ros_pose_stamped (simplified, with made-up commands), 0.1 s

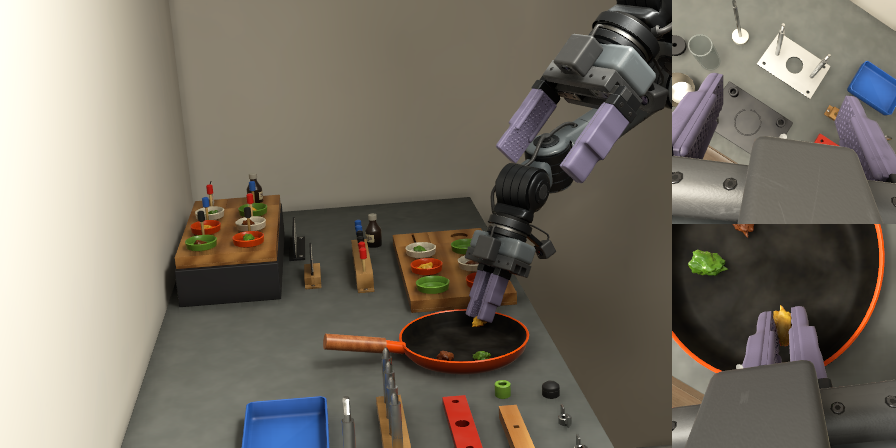R 391 -118 42, 44 27 -86, 53 -85 0, 14. L 462 384 420, 67 22 -71, 31 -95 0, 94. Base. Camera 792 1320 673, -12 -95 -30, -99 15 -7
right_pose: {position: {x: 0.3907, y: -0.1181, z: 0.0422}, orientation: {x: -0.927, y: -0.264, z: -0.257, w: 0.074}}
right_gripper: {position: 0.0137}
left_pose: {position: {x: 0.4620, y: 0.3837, z: 0.4202}, orientation: {x: -0.912, y: -0.143, z: -0.379, w: 0.060}}
left_gripper: {position: 0.0940}
base: {forward: 0.0000, left: 0.0000, turn_left: 0.000}

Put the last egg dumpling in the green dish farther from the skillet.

right_pose: {position: {x: 0.3853, y: -0.1475, z: 0.0712}, orientation: {x: -0.944, y: -0.194, z: -0.261, w: 0.055}}
right_gripper: {position: 0.0167}
left_pose: {position: {x: 0.4619, y: 0.3835, z: 0.4201}, orientation: {x: -0.912, y: -0.143, z: -0.379, w: 0.060}}
base: {forward: -0.0001, left: 0.0000, turn_left: 0.000}
